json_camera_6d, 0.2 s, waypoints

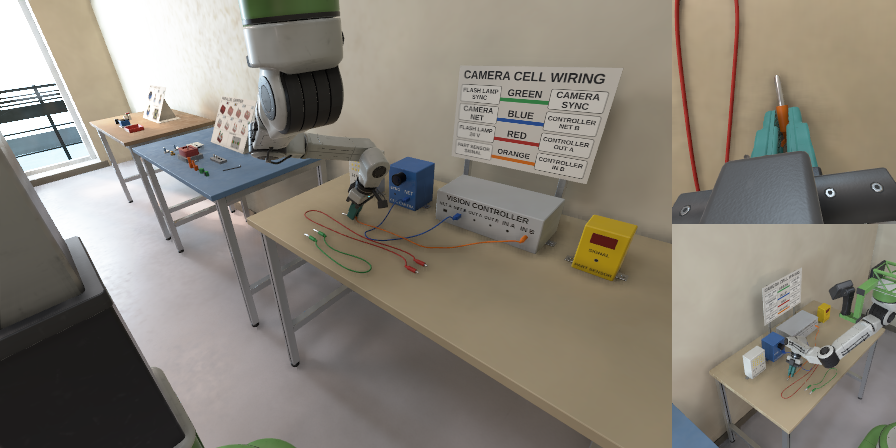R 60 -35 1191, -26 65 71, 63 -44 64, 11. Base. Camera 595, -8 -86 -51
{"arm": {"position": [0.060, -0.035, 1.191], "rotation": [-0.734, -0.612, 0.294, 0.627, -0.443, 0.641], "gripper": 0.011}, "base": [0.000, 0.000, 0.000]}

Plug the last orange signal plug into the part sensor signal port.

{"arm": {"position": [0.065, -0.058, 1.171], "rotation": [-0.719, -0.623, 0.310, 0.647, -0.436, 0.626], "gripper": 0.000}, "base": [0.000, 0.000, 0.000]}
